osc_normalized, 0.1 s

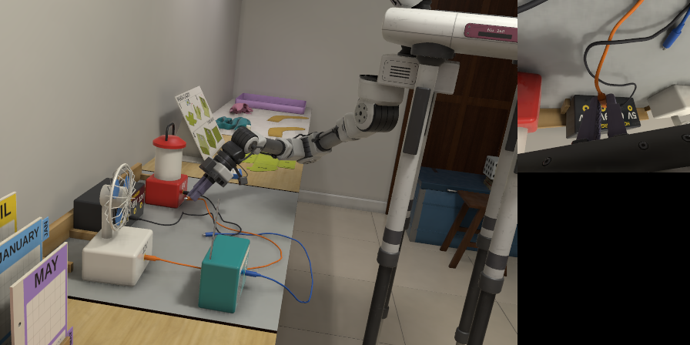R 683 266 863, 43 52 -74, -78 63 -1, 10. Base. Camera 38 1517 1367, 33 -90 -28, -92 -37 11

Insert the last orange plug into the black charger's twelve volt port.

[0.034, 0.026, -0.005, -0.001, 0.003, -0.117, 1.00, 0.000, 0.000, 0.000]
